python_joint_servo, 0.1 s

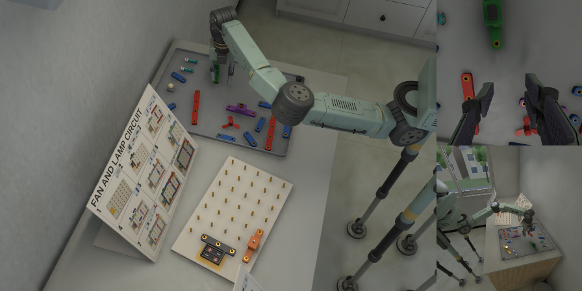R joints -25 106 91 73 74 94 30, 816 -127 96, -1 0 -100, -98 -21 1, 42. Torso joints 577. Base. Camera 554 939 1227, 14 -56 -82, -96 -28 3
arm.servo_j([-0.444, 1.843, 1.591, 1.280, 1.296, 1.639, 0.518])
arm.gripper.move(0.042)
torso.move(0.577)
base.move(0.000, 0.000, 0.000)

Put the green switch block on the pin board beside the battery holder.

arm.servo_j([-0.285, 1.830, 1.623, 1.105, 1.316, 1.645, 0.503])
